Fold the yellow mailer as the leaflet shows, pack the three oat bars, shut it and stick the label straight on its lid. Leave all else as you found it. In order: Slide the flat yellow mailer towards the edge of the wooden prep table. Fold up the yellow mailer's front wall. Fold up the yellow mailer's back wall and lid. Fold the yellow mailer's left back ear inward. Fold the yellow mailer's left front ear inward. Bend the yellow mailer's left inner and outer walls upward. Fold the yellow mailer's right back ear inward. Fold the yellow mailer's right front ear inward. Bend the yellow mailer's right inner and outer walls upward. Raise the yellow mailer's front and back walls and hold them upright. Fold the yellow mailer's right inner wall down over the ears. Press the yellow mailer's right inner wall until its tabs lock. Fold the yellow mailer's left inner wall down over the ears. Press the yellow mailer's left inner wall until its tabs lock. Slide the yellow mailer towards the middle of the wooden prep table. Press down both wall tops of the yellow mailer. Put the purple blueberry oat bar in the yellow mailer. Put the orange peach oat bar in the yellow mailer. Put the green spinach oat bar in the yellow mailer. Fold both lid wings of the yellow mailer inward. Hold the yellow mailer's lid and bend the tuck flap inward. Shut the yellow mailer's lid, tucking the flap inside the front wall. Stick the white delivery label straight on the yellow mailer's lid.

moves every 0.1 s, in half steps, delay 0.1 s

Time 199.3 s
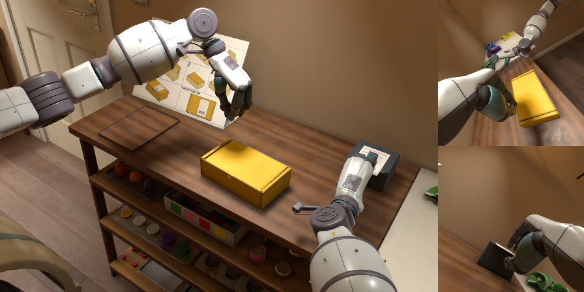C537 R600677460550553569531415543023t521536653i530580654m506580654e553647300 L512654496499600499415500553000t521450653i530436655m506437654e396628466

R517504523t500501500i500498500m500498500e496504526
R512500516t500504500i500496500m500495500
R507500509
Ri500496500m500495500
Rt500503500i500496500m500495500
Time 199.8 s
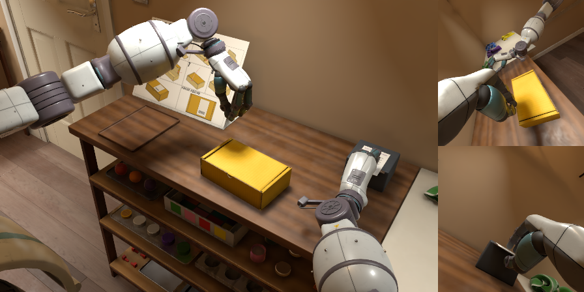C537 R603677464550553569531415543016t522539653i530576654m506576654e553647304 L512654496499600499415500553000t521450653i530436655m506437654e396628466

Rt500503500i500496500m500495500
Rt500503500i500496500m500495500
Rt500503500i500495500m500495500
Rt500503500i500495500m499500500
Rt500503500i500495500
